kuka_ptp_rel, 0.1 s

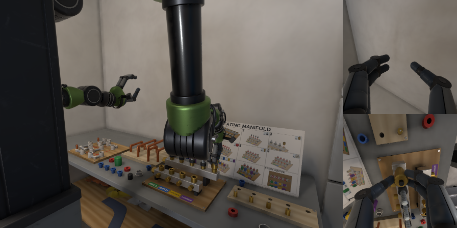R joints -14 6 91 -11 -62 -161, 547 -121 138, -6 1 -100, -100 5 6, 20, tips 0 -18 144, 12 18 146, -12 19 146. L joints 0 -50 142 2 -15 -2, 394 221 479, 88 0 47, 47 0 -88, 44, tips 0 31 145, 12 -30 147, -12 -30 147. Torso joints 840. Base. Camera -195 -395 481, 81 56 -17, 57 -82 0

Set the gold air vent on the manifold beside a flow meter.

R: PTP_REL {A1 -1.42, A2 0.71, A3 -0.84, A4 -7.75, A5 -3.25, A6 13.93}
R: GRIP(4.7)
L: PTP_REL {A1 0.02, A2 0.00, A3 0.00, A4 0.08, A5 -0.01, A6 -0.08}
L: GRIP(44.5)
